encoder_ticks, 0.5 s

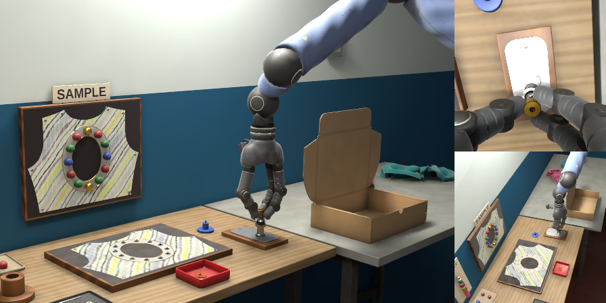R joints 128 9 -129 104 -51 29 -62, 728 41 82, 0 0 -100, -44 -90 0, 5, tips 0 -16 177, 15 13 178, -15 11 178. Torso joints 495. Camera 10 1419 526, 50 -84 -19, -86 -51 2
3506,2151,582,3231,1471,2379,1348,5,0,-16,177,15,13,178,-15,11,178,495

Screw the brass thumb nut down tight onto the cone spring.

3451,2186,663,3218,1364,2350,1966,0,0,-2,171,15,2,174,-15,1,174,494
